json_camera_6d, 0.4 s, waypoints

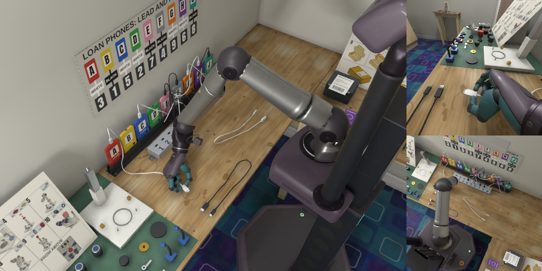R -71 195 1336, 35 85 39, -74 51 -44, 4, tips 18 32 107, 18 59 108, 7 44 65, -10 41 58, -22 41 53. Base. Camera 1168, 0 -65 -76
{"arm": {"position": [-0.071, 0.195, 1.336], "rotation": [0.573, 0.138, -0.808, -0.741, 0.509, -0.438], "gripper": 0.004, "thumb": [0.018, 0.032, 0.107], "index": [0.018, 0.059, 0.108], "middle": [0.007, 0.044, 0.065], "ring": [-0.010, 0.041, 0.058], "little": [-0.022, 0.041, 0.053]}, "base": [0.000, 0.000, 0.000]}

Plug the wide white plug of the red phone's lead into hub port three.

{"arm": {"position": [-0.070, 0.193, 1.333], "rotation": [0.572, 0.136, -0.809, -0.740, 0.510, -0.438], "gripper": 0.000, "thumb": [0.018, 0.034, 0.105], "index": [0.019, 0.054, 0.105], "middle": [0.007, 0.045, 0.065], "ring": [-0.010, 0.041, 0.058], "little": [-0.021, 0.041, 0.053]}, "base": [0.000, 0.000, 0.000]}
